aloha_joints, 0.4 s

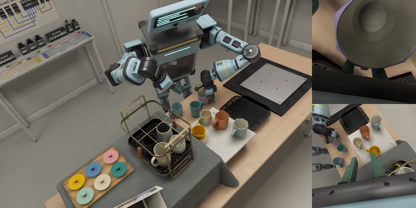R joints 131 33 -76 65 -57 97 -47, 564 -164 511, -1 56 -83, 100 2 0, 31. L joints 105 31 -128 135 -126 81 -6, 279 182 43, 11 21 -97, -86 50 1, 33. Torso joints 447. Base. Camera 1352 -413 1237, -71 12 -69, 32 93 -16
[1.837, 0.535, -2.226, 2.362, -2.205, 1.412, -0.106, 0.30, 2.282, 0.576, -1.328, 1.128, -0.999, 1.689, -0.828, 0.29, 0.447, 0.000, 0.000, 0.000]

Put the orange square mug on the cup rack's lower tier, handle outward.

[1.851, 0.814, -2.198, 2.343, -2.096, 1.035, -0.445, 0.30, 2.280, 0.576, -1.330, 1.129, -0.999, 1.688, -0.828, 0.29, 0.447, 0.000, 0.000, 0.000]
